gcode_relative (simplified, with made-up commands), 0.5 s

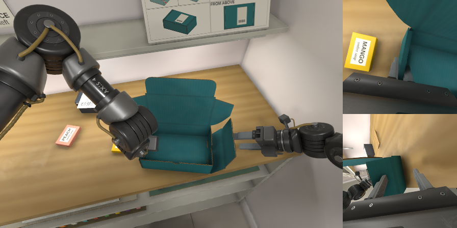R 582 -151 937, 1 81 -58, 20 -57 -79, 70. L 488 154 884, 43 13 -89, 28 -96 0, 9. Base. Camera 226 -60 1471, 57 24 -79, 37 -93 -2

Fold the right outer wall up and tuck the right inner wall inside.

T1 G91 G1 X-9.7 Y46.2 Z9.1 A1.2 B-14.0 C7.9 S70.1
T2 G91 G1 X0.0 Y0.0 Z0.0 A0.0 B0.0 C0.0 S5.9
